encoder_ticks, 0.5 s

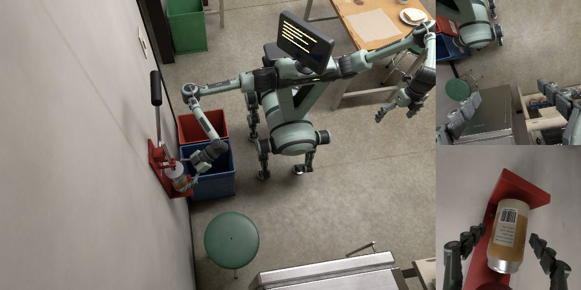R joints 111 89 -105 109 -149 93 -95, 501 -672 921, 29 -83 -48, 94 34 0, 95. L joints 158 35 -129 86 -40 103 -142, 467 215 1115, 0 0 -100, 0 100 0, 116. Torso joints 240. Camera 1014 -516 2095, -49 3 -87, 15 99 -5
3313,3061,854,3283,352,3103,966,95,3848,2449,577,3030,1592,3222,427,116,240

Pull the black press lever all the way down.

3311,3061,864,3325,356,3144,980,95,3848,2449,577,3030,1592,3222,427,116,241
